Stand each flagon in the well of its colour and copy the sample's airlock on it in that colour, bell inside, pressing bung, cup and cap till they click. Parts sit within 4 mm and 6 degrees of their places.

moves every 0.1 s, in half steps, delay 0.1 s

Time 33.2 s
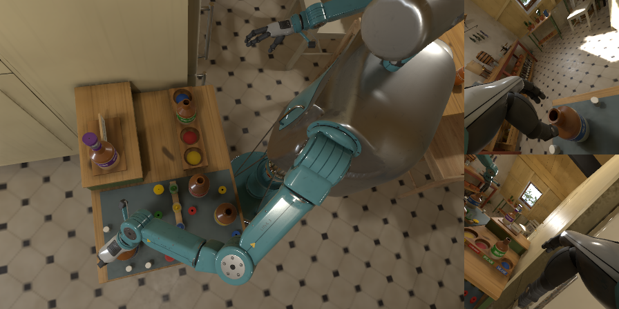C571 R562724426453588490414452483096t515488623i521606624m504606625e671669449 L444757246500600500575500567055t515488624i524418626m507418626e528684241

L499556503t500489500i500512500m500513500
L500540500t500490500i500513500m500513500
L502520499t500490500i500513500m500513500
Lt500499500i500504499m500500499
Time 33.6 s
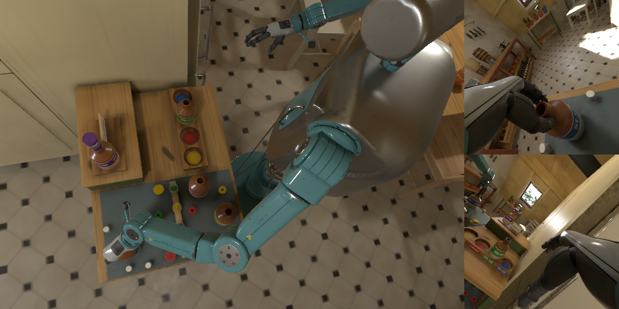C571 R562724426453588490414452483096t515488623i521606624m504606625e671669449 L444766246501600501574499567029t515476625i524432626m507432626e528688246

Lt501490497i499504498m499504497
Lt502478493i498509496m499510495
Lt503471489i497514495m499514494
Lt503472490
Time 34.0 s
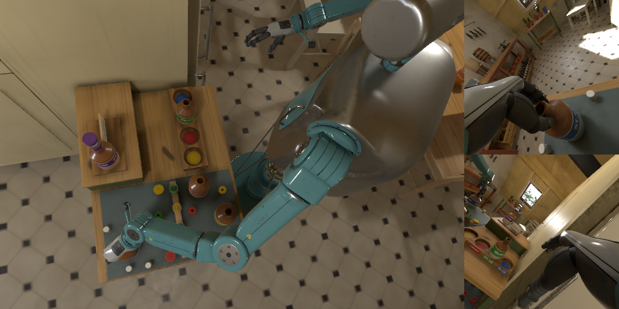C571 R562724426453588490414452483096t515488623i521606624m504606625e671669449 L444766246500600501574500567025t515474624i525434625m506434625e528688246

Lt503475492i498513496m500513495
Lt502480494i498512497m500511497
Lt503477493i498513497m500512496
Lt503474491i497514496m500514495
L500496500t503472490i497515495
L500484500e499486487
L502464504t503475492i498514496m500513495
L501440513t503474491m500514495
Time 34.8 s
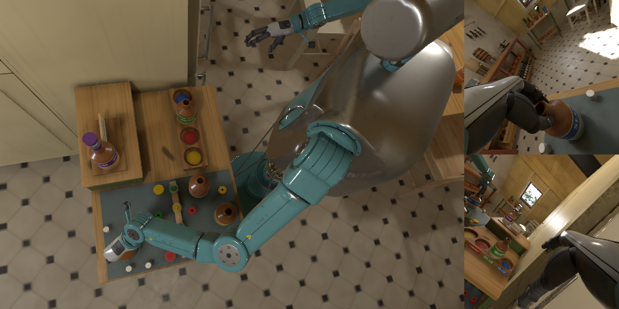C571 R562724426453588490414452483096t515488623i521606624m504606625e671669449 L444766246501600501574499567025t515474624i524434626m506434625e528688245

L505428528498502501500t503472490i497515495m499514494
L509420548500508500500
L512428566500512500500
L515440578500512500500
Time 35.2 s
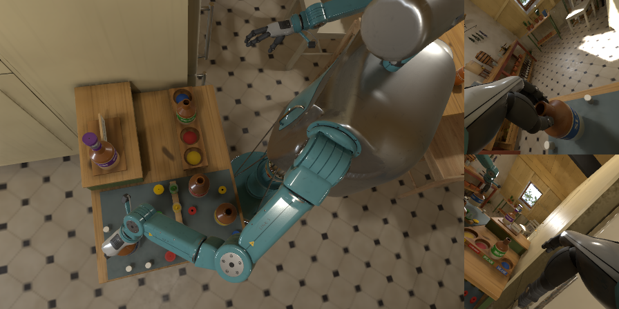C571 R562724426453588490414452483096t515488623i521606624m504606625e671668449 L445753252500600500576500565025t515474624i524435626m505434625e529682240

L516452586500514500500
L513458592502516499500e486502512
L512466592502516499500e484508519
L512472594500518500500e483514528
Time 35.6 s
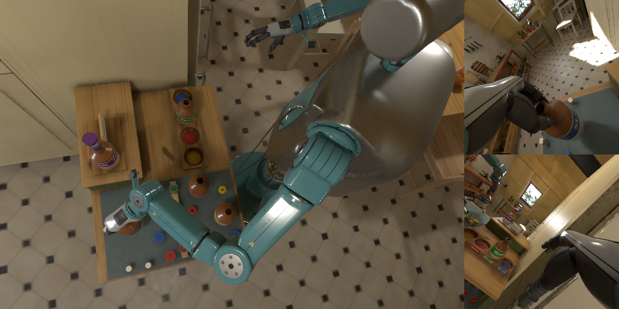C571 R562724426453588490414452483096t515488623i521606624m504606625e671669449 L449743269500600500582500557025t515474624i524434626m505434625e527681240

L512476594500520500500e483518533
L511478597500520500500e483520537
L511480597502520499500e482522542
L511482597502520499500e481520544
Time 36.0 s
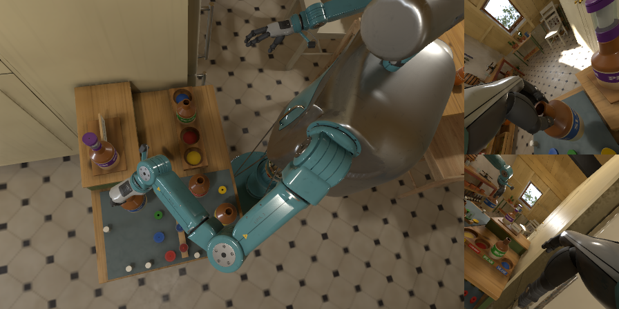C571 R562724426453588490414452483096t515488623i521606624m504606625e671669449 L451739289500600500589500546025t515474624i524434626m505434625e524685247

L511484595500522500500e481520549
L509486596500522500500e482520551
L509488598500522500500e483518554
L509490598502524499500e484514556
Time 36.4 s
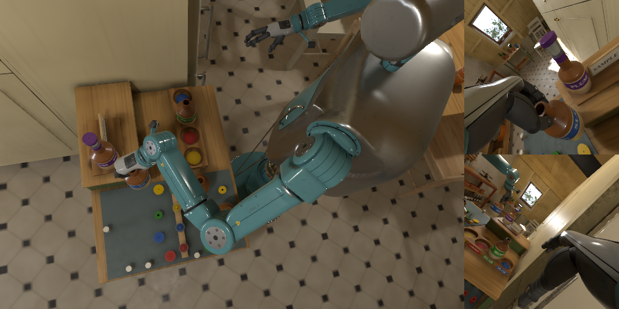C571 R562724426453588490414452483096t515488623i521606624m504606625e671669449 L453737309500600500595500531025t515474624i524434626m505434625e520690257

L509490598503524501500t502472490m501514494e484512556
L509492598501524502500e485510558
L509494598500524500500e484508562
L509494598500524500500e487506564
